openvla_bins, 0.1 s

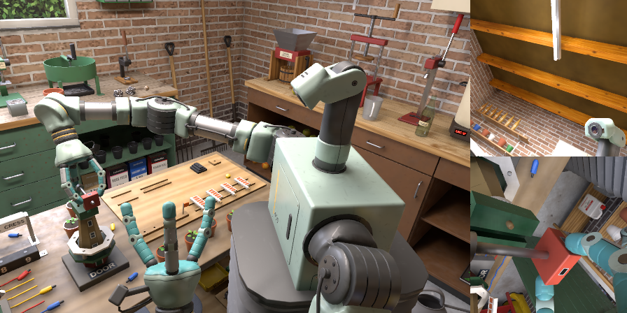R -393 102 896, 34 94 7, 60 -16 -79, 95, tips 0 -111 129, 25 11 149, -26 10 149. L -107 84 544, -7 -99 9, 19 -10 -98, 142, tips 0 82 147, 71 -41 147, -71 -41 147. Base. Camera 813, 5 -88 -48

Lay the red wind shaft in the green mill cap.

128 128 128 128 128 128 144 128 128 128 128 128 128 128 128 128 128 128 128 128 128 128 255 128 128 128 128 128 128 128 128 128 128 128 128
